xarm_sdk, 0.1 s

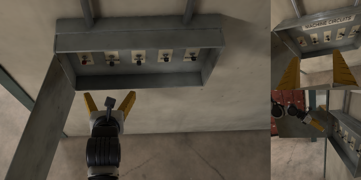R 661 -5 1423, 80 0 -60, 0 -100 0, 111. Camera 329 -79 2230, 39 -1 -92, -3 -100 -1
arm.set_servo_cartesian([661.4, -4.8, 1423.1, -179.9, -52.8, 0.0])
arm.set_gripper_position(850)

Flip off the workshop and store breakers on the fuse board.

finish()
